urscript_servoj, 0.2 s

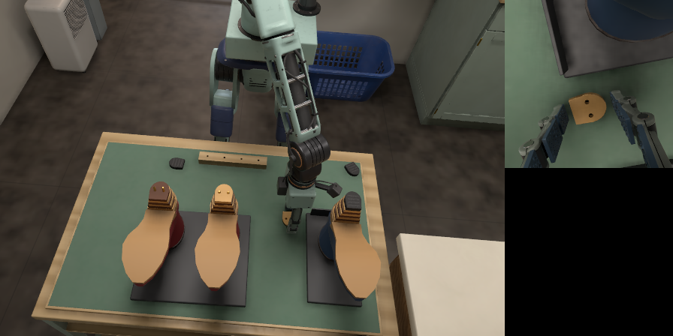R joints 3 56 23 91 -31 39 -60, 558 118 34, 0 0 -100, 100 7 0, 60. Torso joints 413. Base. Camera 1050 5 932, -58 0 -82, -7 100 5
servoj([0.0604, 0.9698, 0.4001, 1.5945, -0.5343, 0.6858, -1.0420])
rq_move(144)
set_torso([0.413])
set_base([0.000, 0.000, 0.0000])

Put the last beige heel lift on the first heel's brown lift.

rq_move(198)
